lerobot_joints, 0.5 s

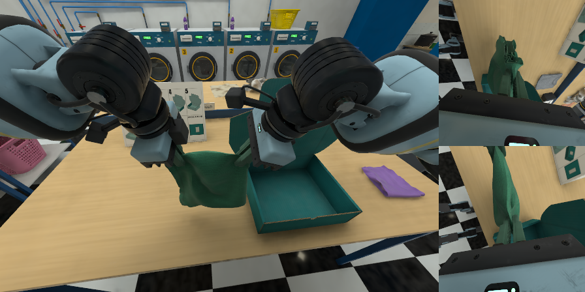R joints 115 34 -65 124 -91 88 -3, 419 -48 267, 23 38 -89, 97 -1 25, 7. L joints 130 35 -80 122 -85 91 -3, 422 90 265, 25 -14 -96, 97 0 26, 7. Torso joints 418. Base. Head 0 42. Camera 192 0 512, 74 0 -67, 0 -100 0
{"right_j1.pos": 114.8, "right_j2.pos": 33.9, "right_j3.pos": -65.2, "right_j4.pos": 123.7, "right_j5.pos": -90.8, "right_j6.pos": 87.7, "right_j7.pos": -2.6, "right_grip.pos": 6, "left_j1.pos": 129.7, "left_j2.pos": 35.3, "left_j3.pos": -80.0, "left_j4.pos": 122.3, "left_j5.pos": -84.8, "left_j6.pos": 90.6, "left_j7.pos": -2.9, "left_grip.pos": 6, "t1.pos": 417.9, "forward.pos": 0.0, "left.pos": 0.0, "turn_left.pos": 0.0, "pan.pos": -0.1, "tilt.pos": 42.0}

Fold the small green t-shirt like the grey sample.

{"right_j1.pos": 114.8, "right_j2.pos": 33.8, "right_j3.pos": -65.2, "right_j4.pos": 123.7, "right_j5.pos": -90.8, "right_j6.pos": 87.7, "right_j7.pos": -2.6, "right_grip.pos": 6, "left_j1.pos": 129.7, "left_j2.pos": 35.3, "left_j3.pos": -80.0, "left_j4.pos": 122.3, "left_j5.pos": -84.8, "left_j6.pos": 90.6, "left_j7.pos": -2.7, "left_grip.pos": 4, "t1.pos": 418.0, "forward.pos": -10.0, "left.pos": -83.4, "turn_left.pos": 1.7, "pan.pos": -0.1, "tilt.pos": 42.0}
